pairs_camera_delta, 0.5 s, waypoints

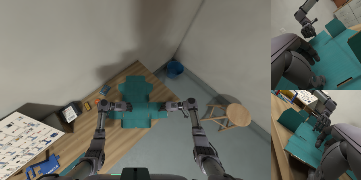R 226 172 818, -48 31 82, -88 -17 -45, 28, tips 15 16 109, 24 76 109, 5 44 74, -11 40 66, -27 37 60. L -61 173 815, 47 32 83, -89 18 43, 34, tips 16 -23 124, 23 -72 125, 5 -72 126, -13 -72 122, -33 -73 109. Base. Head 0 69. Camera 851, 0 -36 -93

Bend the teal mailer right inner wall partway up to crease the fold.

R: position x=-14 y=-14 z=-35 rotation rx=-0.4 ry=-16.9 rz=+6.6 grip=+1 thumb thumb_x=+0 thumb_y=+1 thumb_z=+0 index index_x=+0 index_y=+0 index_z=+0 middle middle_x=+0 middle_y=+0 middle_z=+1 ring ring_x=+0 ring_y=+0 ring_z=+1 little little_x=+0 little_y=+0 little_z=+0 | L: position x=-1 y=+2 z=+4 rotation rx=+0.1 ry=+0.2 rz=+0.0 grip=+19 thumb thumb_x=-5 thumb_y=+19 thumb_z=+1 index index_x=+0 index_y=+1 index_z=+0 middle middle_x=+0 middle_y=+1 middle_z=+0 ring ring_x=+0 ring_y=+1 ring_z=+0 little little_x=+0 little_y=+1 little_z=+0 | base forward=+0 left=+0 turn_left=+0.0 | head pan=-0.1 tilt=+0.0
